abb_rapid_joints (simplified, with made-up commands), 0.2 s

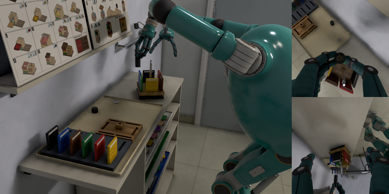R joints 100 59 -55 54 116 -96 -172, 619 -221 173, -14 55 -82, -97 -23 1, 126, tips 0 -75 146, 12 74 147, -12 74 147. L joints 138 39 -97 76 -84 98 28, 593 96 236, 20 39 -90, 84 -54 -5, 16, tips 0 17 145, 12 -17 147, -12 -15 146. Torso joints 387. Base. Camera -140 1273 611, 46 -79 -40, -86 -51 3
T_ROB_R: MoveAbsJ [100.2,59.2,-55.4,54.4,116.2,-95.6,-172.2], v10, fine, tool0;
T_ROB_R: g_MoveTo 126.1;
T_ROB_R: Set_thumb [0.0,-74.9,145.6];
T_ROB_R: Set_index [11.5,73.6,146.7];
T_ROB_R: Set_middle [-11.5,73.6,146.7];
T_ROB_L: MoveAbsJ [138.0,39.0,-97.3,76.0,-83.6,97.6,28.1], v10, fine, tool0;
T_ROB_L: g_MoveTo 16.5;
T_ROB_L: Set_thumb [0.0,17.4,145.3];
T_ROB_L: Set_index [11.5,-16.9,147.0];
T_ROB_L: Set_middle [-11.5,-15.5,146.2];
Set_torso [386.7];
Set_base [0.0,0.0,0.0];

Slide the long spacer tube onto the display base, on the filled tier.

T_ROB_L: MoveAbsJ [141.6,31.3,-95.7,68.8,-80.3,103.2,35.8], v400, fine, tool0;
T_ROB_L: g_MoveTo 1.3;
T_ROB_L: Set_thumb [0.0,8.2,142.2];
T_ROB_L: Set_index [11.5,-6.9,143.9];
T_ROB_L: Set_middle [-11.5,-11.2,145.0];
Set_base [-0.1,0.2,0.0];
